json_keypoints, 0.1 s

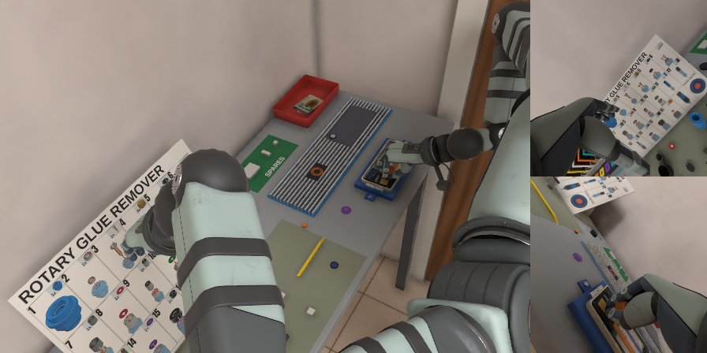R 358 -268 37, 34 1 -94, 93 17 34, 0, tips 12 32 104, 19 43 106, 4 43 105, -8 36 47. L 467 294 332, 0 0 -100, -100 0 0, 81, tips 13 10 103, 18 -89 104, 3 -89 105, -11 -90 102. Base. Camera 90 513 879, 45 -54 -71, -83 -54 -11
{"right": {"points": [316.2, -269.5, 149.3, 348.3, -270.1, 33.3, 366.8, -266.8, 40.1], "thumb": [11.8, 31.6, 103.6], "index": [19.4, 42.9, 105.7], "middle": [4.4, 43.4, 104.6], "ring": [-8.3, 35.8, 47.0]}, "left": {"points": [467.1, 294.2, 451.6, 416.7, 294.2, 331.6, 517.3, 294.2, 331.5], "thumb": [12.6, 10.3, 103.3], "index": [17.7, -89.0, 104.3], "middle": [3.4, -89.5, 105.3], "ring": [-10.6, -90.1, 102.1]}, "base": [0.0, 0.0, 0.000]}

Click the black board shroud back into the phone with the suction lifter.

{"right": {"points": [309.5, -274.7, 143.6, 347.2, -274.4, 29.2, 365.3, -271.1, 36.9], "thumb": [13.9, 44.0, 99.3], "index": [17.7, 36.7, 102.7], "middle": [4.4, 38.8, 102.3]}, "left": {"points": [467.8, 293.5, 450.8, 417.3, 293.5, 330.9, 517.9, 293.5, 330.7]}, "base": [-0.1, -0.1, 0.000]}
